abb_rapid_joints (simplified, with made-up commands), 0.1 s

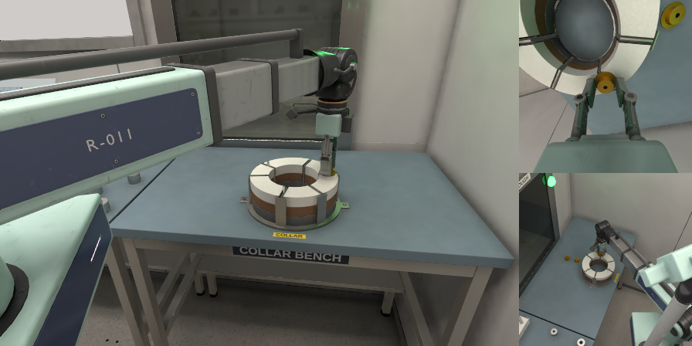R joints -33 91 103 103 0 -91 -109, 607 365 862, 0 0 -100, 61 79 0, 34. Torso joints 585. Base. Camera 311 -239 1174, 18 88 -45, 97 -22 -4
MoveAbsJ [-33.3,91.2,103.0,103.0,0.0,-91.2,-109.0], v10, fine, tool0;
g_MoveTo 33.9;
Set_torso [584.8];
Set_base [0.0,0.0,0.0];

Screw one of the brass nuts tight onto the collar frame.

MoveAbsJ [-33.3,91.2,102.9,102.9,0.0,-91.2,-126.0], v10, fine, tool0;
g_MoveTo 12.9;
Set_base [-0.1,0.1,0.0];
